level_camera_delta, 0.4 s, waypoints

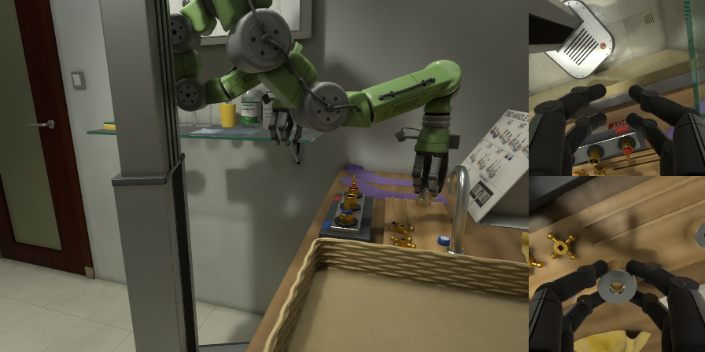R 400 243 774, 1 100 1, 65 -1 76, 19, tips 19 -17 146, 18 18 146, -18 19 146, -18 -18 146. L 66 155 1006, 0 100 0, 64 0 77, 24, tips 18 20 147, 18 -20 147, -18 -20 147, -18 20 147. Base. Camera 345, 0 26 97, 100 1 0

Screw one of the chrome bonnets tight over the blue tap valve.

R460481488499403501486t499513494i500481492m500481492r500517494 L501500500499498500501t500500501i500500500m500500500r500500500 B500500500
